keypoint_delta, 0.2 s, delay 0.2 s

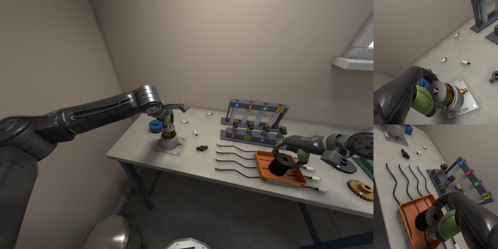R 372 410 277, 0 100 -1, -40 1 92, 49, tips 15 13 124, 24 77 125, 6 77 125, -10 43 56, -22 42 51. L -84 371 418, -2 100 -1, -13 -1 -99, 49, tips 16 -14 124, 24 -79 125, 6 -78 125, -10 -43 56, -22 -42 51. Base. Head -6 40. Camera 1337, 0 64 76, 100 0 0

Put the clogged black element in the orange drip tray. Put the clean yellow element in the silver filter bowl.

R500500500494500514506500487t501519497i499491499m500491498r500500500l500500500 L500523500501501515498501485t500482497i499507499m500511497r500501501l501501501
